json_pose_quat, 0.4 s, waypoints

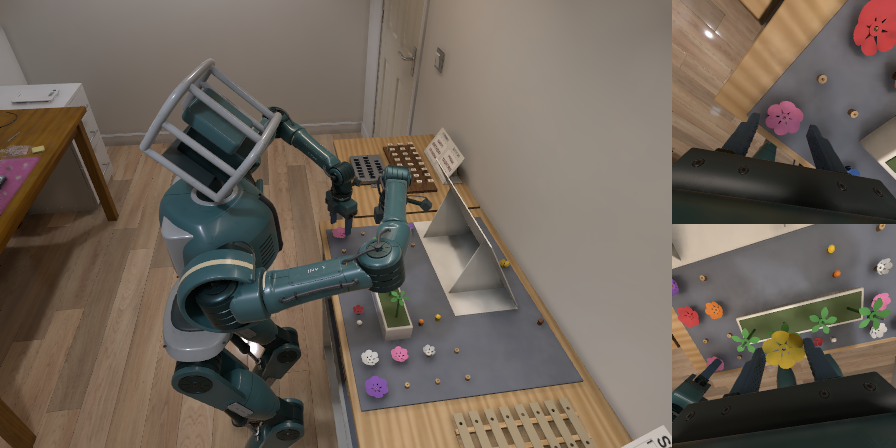R 454 47 199, 0 0 -100, 0 -100 0, 53. L 362 294 55, 0 0 -100, 50 -87 0, 66. Base. Camera 174 -807 1000, 12 76 -64, 99 -14 2
{"right": {"position": [0.454, 0.047, 0.199], "rotation": [0.001, -1.000, 0.001, 0.002], "gripper": 0.053}, "left": {"position": [0.362, 0.294, 0.055], "rotation": [0.002, 0.966, 0.259, 0.000], "gripper": 0.066}, "base": [0.000, 0.000, 0.000]}

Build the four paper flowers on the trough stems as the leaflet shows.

{"right": {"position": [0.454, 0.046, 0.189], "gripper": 0.050}, "left": {"position": [0.363, 0.294, 0.055]}}
